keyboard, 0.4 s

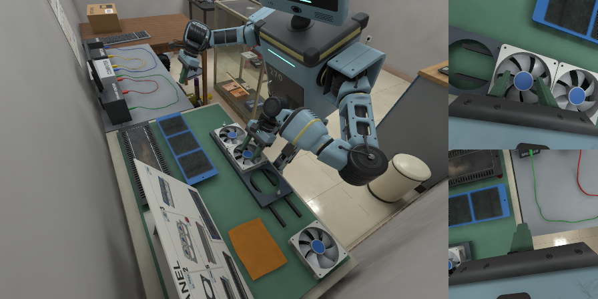R -171 505 871, -36 91 -21, -51 0 86, 0. L 125 605 525, -37 90 -25, -54 1 84, 53. Base. Camera 1515, 4 75 67, 100 -5 0

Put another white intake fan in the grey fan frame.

L> d8 r42 s13 z2
